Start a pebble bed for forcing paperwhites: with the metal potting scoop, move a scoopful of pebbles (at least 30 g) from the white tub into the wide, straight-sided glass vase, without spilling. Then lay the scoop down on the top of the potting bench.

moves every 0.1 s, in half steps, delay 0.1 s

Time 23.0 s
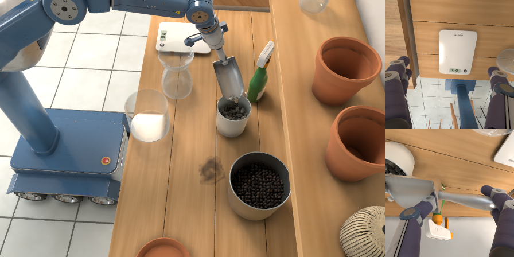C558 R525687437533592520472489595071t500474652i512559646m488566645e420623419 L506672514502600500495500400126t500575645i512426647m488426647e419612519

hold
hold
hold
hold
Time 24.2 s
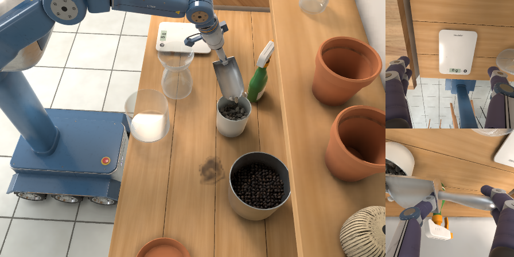C558 R525686437533592520473489596071t500474652i512559646m488566645e420622419 L506672514502600500495500400126t500575645i512426647m488426647e419612519

R405464459485522517500
R396468455487524519500
R393466458489526520500
R394464464493528517500
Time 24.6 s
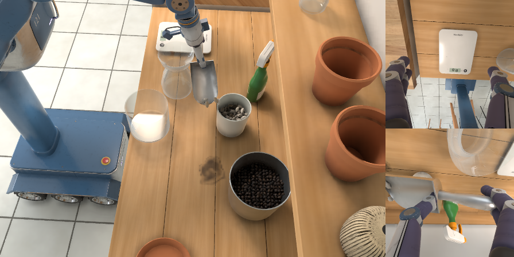C558 R506679427524597506490496599071t500474652i512559646m488566645e409608421 L506672514502600500495500400126t500575645i512426647m488426647e419612519

R390466474499528516500
R391468490509528513500
R401474522521528510500
R420480546531524506500
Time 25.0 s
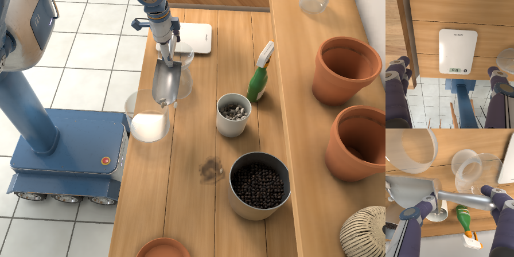C558 R484673423516599506511493599071t500474652i512559646m488566645e392596422 L506672514501600500495500400126t500575645i512426647m488426647e419612519

R447486537538516503500
R471490511547508501500
R486496480554504497500
R495500457555502496500
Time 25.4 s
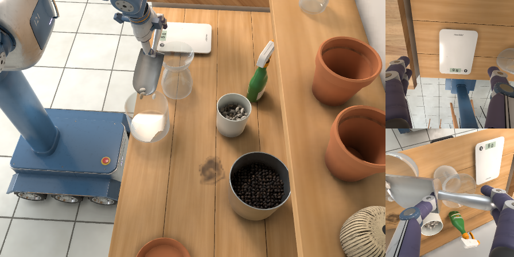C558 R474671429517593534522463590071t500474652i512559646m488566645e383590416 L506672515502600500495500400126t500575645i512426647m488426647e419612519

R495506447555502498500
R496512442553502500500
R495518437552504498500
R495520433554506497500
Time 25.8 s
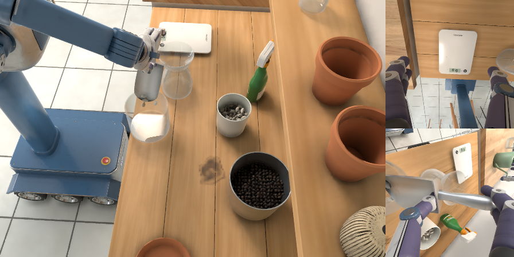C558 R474672419519571568522429567071t500474652i512559646m488566645e384594385 L506672514502600500495500400126t500575645i512426647m488426647e419612519

R490522429554508497500
R486522424555510496500
R482520425553514492500
R479518427550516492500
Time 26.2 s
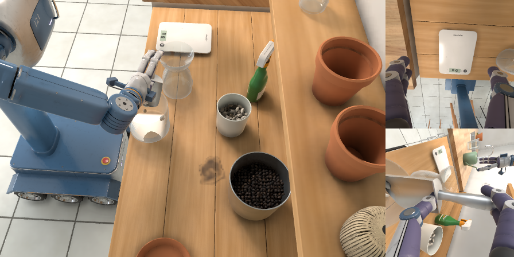C558 R473677405525536590521408532071t500474652i512559646m488566645e384612357 L506672514502600500495500400126t500575645i512426647m488426647e419612519

R474516428550516492500
R471512427552518491500
R465508429554520490500
R462502434552522488500
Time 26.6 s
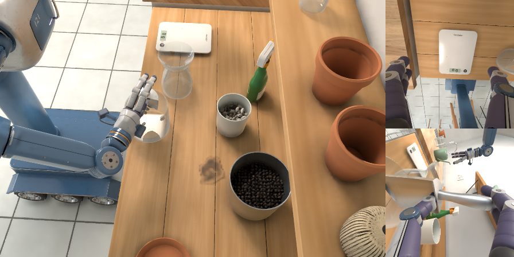C558 R470680390538497592515402491071t500474652i512559646m488566645e377633339 L506672514502600500495500400126t500575645i512426647m488426647e419612519

R455496439552522488500
R451494444552524488500
R448492446552526488500
R450490449551526489500
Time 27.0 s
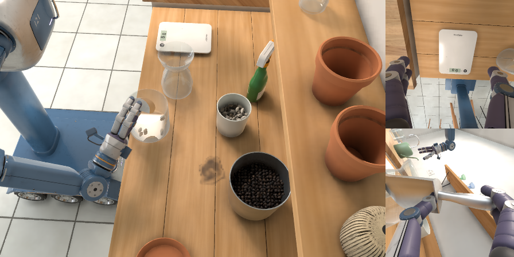C558 R464680377551459576500412452071t500474652i512559646m488566645e368650331 L506672514502600500495500400126t500575645i512426647m488426647e419612519

R463488467530516494500
R480488492504502499500
R504488524471484508500
R524490549444472514500
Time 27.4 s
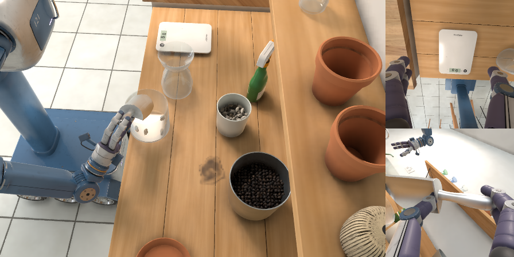C558 R461680373554446564493421440071t500474652i512559646m488566645e365657330 L506672514502600500495500400126t500575645i512426647m488426647e419612519

R531486566432468518500
R531484573430470519500
R525482578429472520500
R519480580432476518500
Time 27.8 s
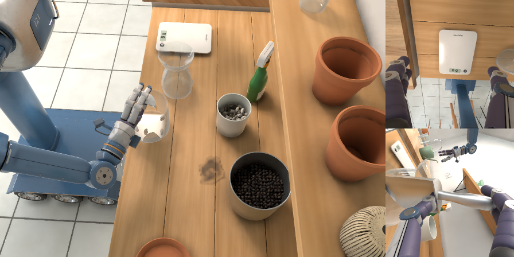C558 R470680388540493592514402486071t500474652i512559646m488566645e373641335 L506672514502600500495500400126t500575645i512426647m488426647e419612519

R507486549458488510500
R497494514483496504500
R491498494498500501500
hold
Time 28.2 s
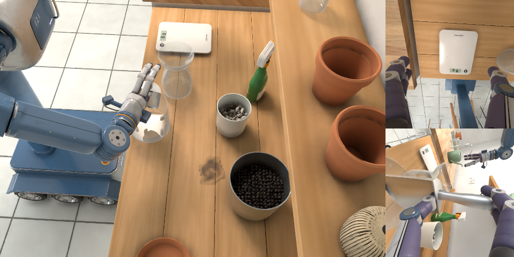C558 R472679398531520593520403514071t500474652i512559646m488566645e380624345 L506672515502600500495500400126t500575645i512426647m488426647e419612519

R491492494
R492470496503500501500
R493446493504500499500
R490432490506498501500
